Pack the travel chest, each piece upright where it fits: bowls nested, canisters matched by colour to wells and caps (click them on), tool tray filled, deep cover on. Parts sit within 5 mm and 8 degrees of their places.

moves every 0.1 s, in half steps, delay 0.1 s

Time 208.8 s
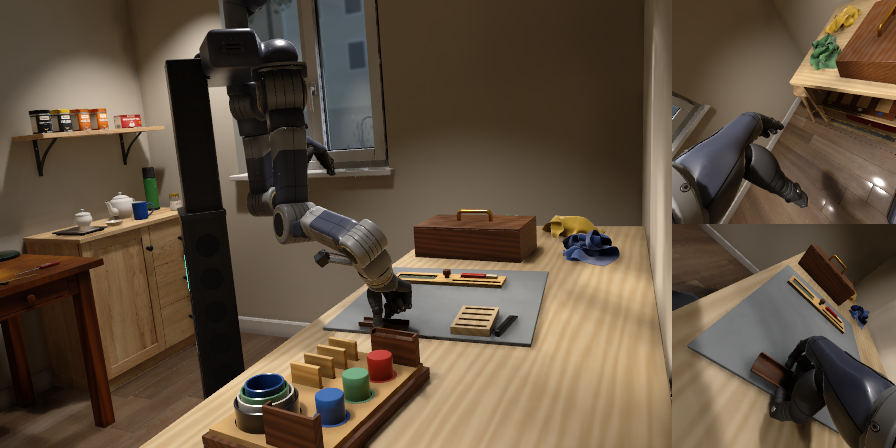C510 R517609523501600503541497591018t517523606i517568607m506544572r490540564l479539558e473557561 L481545725500600500416500446096t515512623i521394624m504394625r487393622l472396602e440559681

R503474516i501493498m500500497r500500497l501500498
R512468539m500500497l501501498
R521468563500500498500t500504499m500500497r500500497l500500498
R526472579m500500497r500501497l500500498
R530476590498502498500
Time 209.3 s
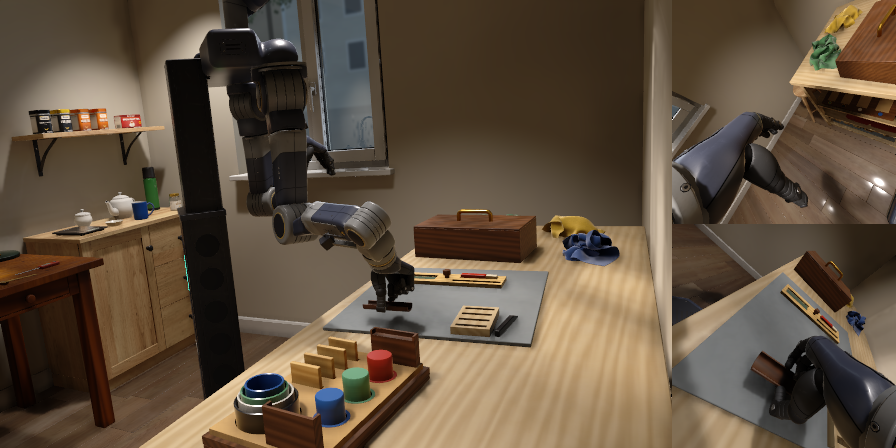C510 R521601533502600502541497591017t518524606i517568608m506544568r490540560l479540555e472559567 L481545725500600500416500446096t515512623i521394624m504394625r487393622l472396602e440559681

R531480594498502496500t499505499i501493498m500500497r500501498l500501498
R531482594
R531486594500502496500m500500497r500501498l500501498
R529490594500502496500
R529494594500502496500
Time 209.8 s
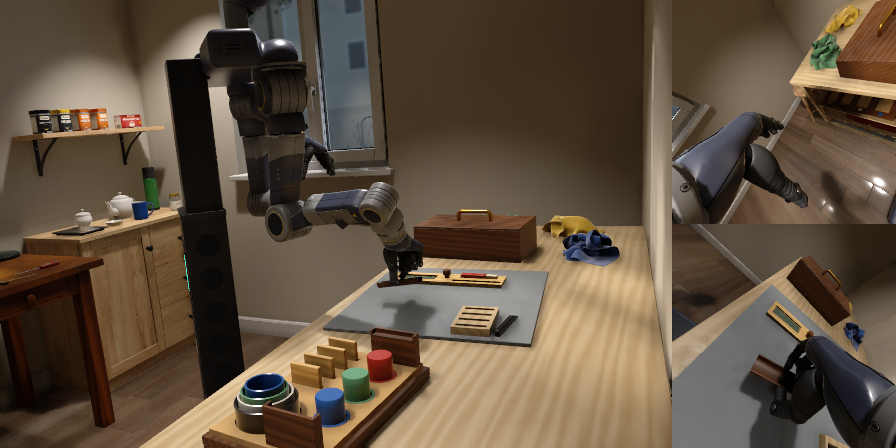C510 R530597560504600501542498590016t517525607i517567609m506544564r490541557l478541552e467559582 L481545725500600500416500446096t515512623i521394624m504394625r487393622l472396602e440559681

R531496594498502496500t500504498m500501499r500502499l500501499
R531498594498502496500
R532502592500500496500
R530506590500500496500
R528512587500502496500
